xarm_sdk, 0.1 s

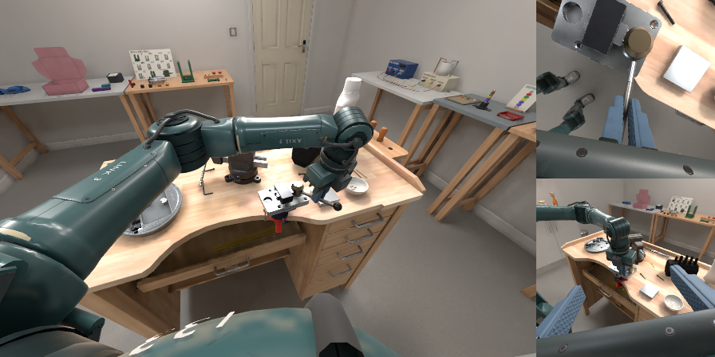R 399 -321 647, 28 92 -27, 95 -22 24, 110. L 482 -17 406, 11 12 -99, 74 -68 0, 8. Base. Head 14 41. Camera 111 21 776, 73 19 -66, 25 -97 0
right.set_servo_cartesian([398.7, -321.2, 646.7, 138.0, -68.9, 117.0])
right.set_gripper_position(850)
left.set_servo_cartesian([482.4, -17.1, 406.0, 179.7, -9.3, 47.5])
left.set_gripper_position(64)
base.move(0.0, 0.0, 0.0)
head.move(14.5, 41.4)

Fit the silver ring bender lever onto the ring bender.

left.set_servo_cartesian([484.7, -15.5, 405.9, 179.7, -9.4, 47.5])
left.set_gripper_position(1)
base.move(0.0, -0.1, 0.0)
